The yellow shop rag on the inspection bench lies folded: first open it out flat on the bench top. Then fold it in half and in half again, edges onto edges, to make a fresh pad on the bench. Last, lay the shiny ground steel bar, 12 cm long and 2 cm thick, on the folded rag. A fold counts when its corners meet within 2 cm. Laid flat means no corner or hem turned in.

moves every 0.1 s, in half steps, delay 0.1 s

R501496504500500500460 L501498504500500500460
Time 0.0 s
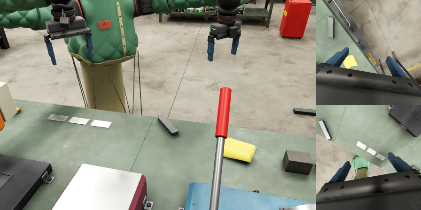C533 R429584451500600500414500448110e307549476 L562598486500600500585500552110e604557605

R520508505500500500460 L505506488500490500460
R550528507500502500460 L511522466500474500460
R571542507 L517534450500464500460
R579546509500502500472 L520538445500462500474
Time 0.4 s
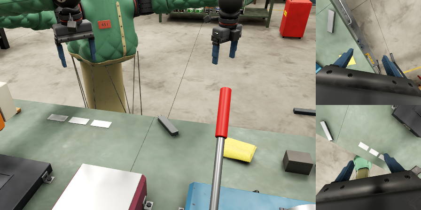C533 R438590452500600500414500449069e315549472 L563602479500600501575500566067e602559600

R578544511e576498466 L517534448498462501500
R572542513498502501500e577494470 L515530450498462501500
R570540514498502499500 L513528451498462499500
R572540513499502498500 L513530451499462498500
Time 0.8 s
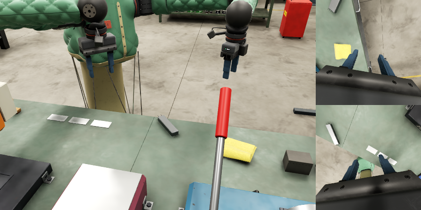C533 R455600453500600500413500450060e329548466 L567610467500600500554500584059e598562590

R573544509500502500500 L517532448500462500500
R577544508500504500500 L518536445498462501500
R575544508e583510477 L518536447498462499500
R575542510499502498500e586510480 L517534450499462498500
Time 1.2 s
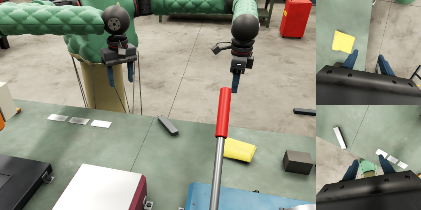C533 R469609454499600501412500452060e341550461 L570617456499600500530500595059e594565583

R572542513 L515530450500462500500
R572542511498502499500 L515532448498462501500
R574542511 L516532446498462499500
R575544510500502500500 L517532448499462498500
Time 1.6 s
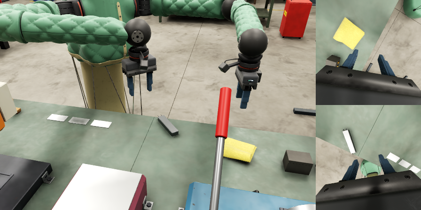C533 R487620455500600500412500453060e361553457 L574626442499600500498499600059e586569570

R575544510500502500500e591524491 L515532448499460498500
R573544509e592522495 L515534448498462499500
R574542511499502498500 L515532448498462501500
R574542511499504498500 L517530448498462501500
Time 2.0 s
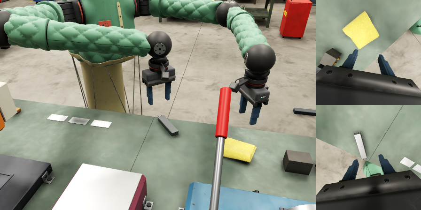C533 R502630456499600500411499454060e374555456 L577633432500600500472499596059e579572561

R554528508 L511522464499472498500
R522510506 L503508487
hold
hold
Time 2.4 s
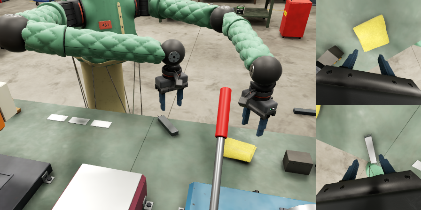C533 R511635457500600500410500456060e386559455 L579638424500600501457499590059e571576553

L499496504
hold
R500506500500500500510 L501500502
R496526499
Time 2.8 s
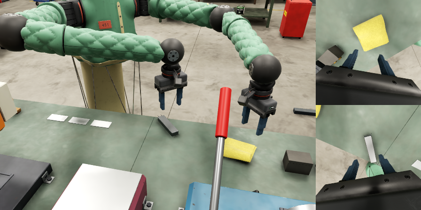C533 R511636457500600500410500456062e386559455 L579638425500600500457500590059e571576553

R489548499
R487556497500498500500
R487558499e510534497
R490554501e514532498
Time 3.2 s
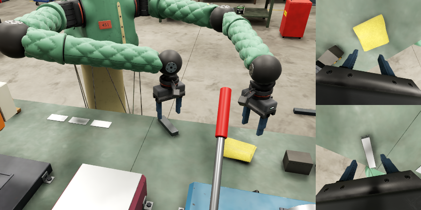C533 R509646456500600500411500455070e385564455 L579638425500600500457500590059e571576553

R494550502
R496548501
R498540501
R501522502
